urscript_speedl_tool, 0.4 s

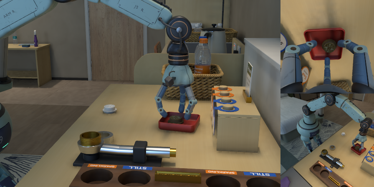R 111 335 1045, 0 100 0, -62 1 79, 63, tips 0 -40 146, 34 20 146, -34 20 147. Base. Camera 1179, 0 25 97, 100 1 0

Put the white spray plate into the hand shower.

speedl(in_tool([0.066, 0.194, -0.090, 0.01, -0.01, 0.00]), a=5)
rq_move(141)
set_thumb([0.000, 0.000, 0.000])
set_index([0.000, 0.000, 0.000])
set_middle([0.000, 0.000, 0.000])
set_base([0.000, 0.000, 0.000])
